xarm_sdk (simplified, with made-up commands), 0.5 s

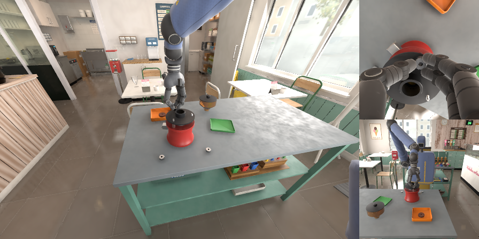R 721 -59 1028, 1 0 -100, 58 -82 0, 9, tips 0 -17 176, 15 16 177, -15 15 177. Camera 143 -14 1336, 82 -10 -57, -12 -99 0
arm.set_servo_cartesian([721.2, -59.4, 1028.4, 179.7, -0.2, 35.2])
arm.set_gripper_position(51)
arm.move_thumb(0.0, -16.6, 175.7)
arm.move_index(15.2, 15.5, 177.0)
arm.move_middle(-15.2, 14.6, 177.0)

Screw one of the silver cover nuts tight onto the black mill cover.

arm.set_servo_cartesian([722.9, -58.9, 1025.5, 180.3, 0.0, 2.3])
arm.set_gripper_position(0)
arm.move_thumb(0.0, -13.6, 175.1)
arm.move_index(15.2, 13.7, 176.7)
arm.move_middle(-15.2, 11.1, 176.6)
